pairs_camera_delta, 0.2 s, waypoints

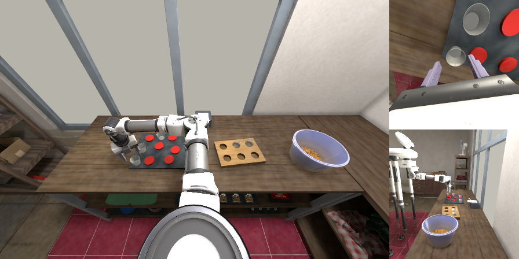R -347 146 715, 1 71 71, 84 -39 38, 65. Base. Head -1 45. Camera 1456, 0 -70 -71

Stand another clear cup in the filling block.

position x=+3 y=+6 z=+6 | base forward=+0 left=+0 turn_left=+0.0
